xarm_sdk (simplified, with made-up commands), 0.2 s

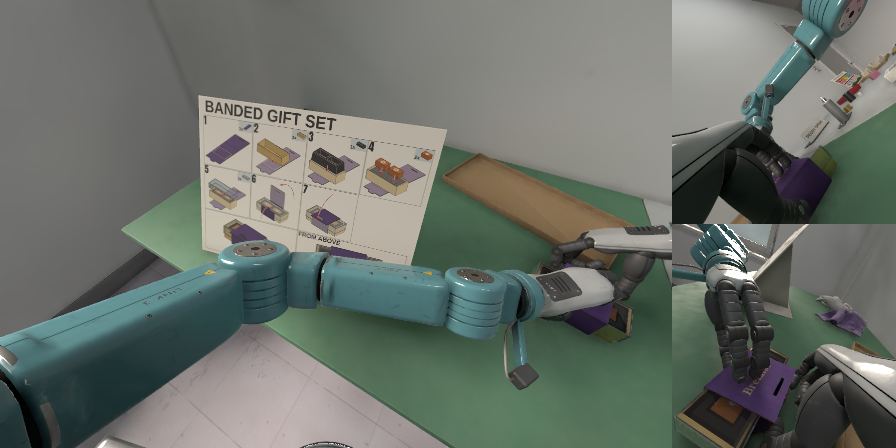R 517 -343 16, -30 17 -94, 47 88 1, 25, tips 16 19 106, 16 75 107, 6 44 74. L 459 -309 38, 29 -60 -75, -31 69 -66, 43, tips 16 -17 124, 21 -75 125, 4 -74 126. Base. Camera 210 17 415, 65 15 -74, 22 -98 0
right.set_servo_cartesian([517.5, -343.1, 16.3, 179.4, -19.9, 152.3])
right.set_gripper_position(221)
right.move_thumb(16.5, 19.2, 106.0)
right.move_index(16.3, 74.5, 107.5)
right.move_middle(6.5, 43.7, 74.2)
left.set_servo_cartesian([459.3, -308.6, 38.5, -138.6, 0.9, -155.2])
left.set_gripper_position(377)
left.move_thumb(15.7, -17.2, 124.1)
left.move_index(20.7, -75.3, 124.9)
left.move_middle(3.8, -74.3, 126.0)
base.move(0.0, 0.0, 0.0)

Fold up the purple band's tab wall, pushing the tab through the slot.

right.set_servo_cartesian([514.1, -341.8, 15.3, 179.4, -20.0, 152.2])
right.set_gripper_position(218)
right.move_thumb(18.0, 19.1, 106.0)
right.move_index(16.6, 75.0, 107.5)
right.move_middle(6.5, 43.7, 74.3)
left.set_servo_cartesian([460.5, -310.1, 37.2, -140.2, 0.7, -155.2])
left.set_gripper_position(370)
left.move_thumb(14.9, -18.6, 123.9)
left.move_index(20.6, -75.2, 124.9)
left.move_middle(3.8, -75.3, 126.0)
base.move(-0.1, 0.0, 0.0)
